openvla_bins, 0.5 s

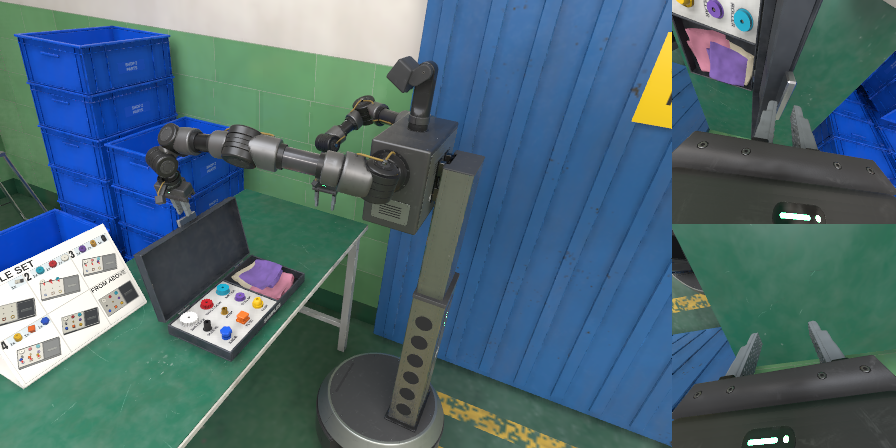R -50 -82 1984, -9 87 49, -93 -25 28, 66. L -500 -43 1469, 6 68 73, -94 -21 27, 21. Base. Camera 1845, 8 -86 -50

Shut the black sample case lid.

128 128 128 128 128 128 152 131 139 139 128 128 128 49 128 128 128
